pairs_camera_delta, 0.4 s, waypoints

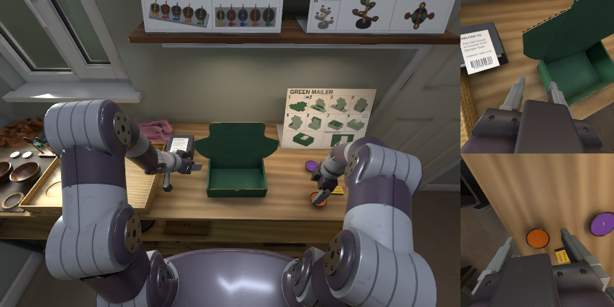R 342 144 751, -5 64 76, 20 -74 64, 94. L -150 42 764, 36 8 93, 86 36 -37, 50. Base. Head 0 50. Camera 751, 0 -64 -77

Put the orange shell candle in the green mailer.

R: position x=+31 y=+15 z=-6 rotation rx=+0.4 ry=-5.5 rz=-11.0 | L: position x=-35 y=-32 z=-9 rotation rx=+3.8 ry=+23.2 rz=+21.4 | base forward=+0 left=+0 turn_left=+0.0
